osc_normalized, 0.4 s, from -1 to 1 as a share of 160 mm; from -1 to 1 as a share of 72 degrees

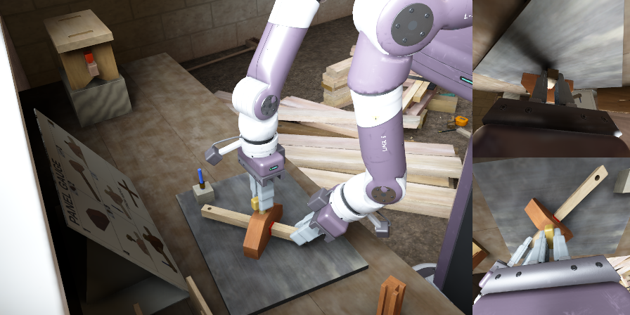R 503 -45 108, 1 1 -100, 11 -99 -1, 15. L 450 15 46, 44 -46 -77, 72 69 0, 19. Base. Camera 742 563 676, -25 -78 -58, -93 36 -9

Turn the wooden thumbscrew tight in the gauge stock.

[-0.002, -0.001, 0.000, 0.003, 0.002, -0.539, 1.00, 0.000, 0.000, 0.000, 0.000, 0.000, 0.000, 1.00, 0.000, 0.000, 0.000]
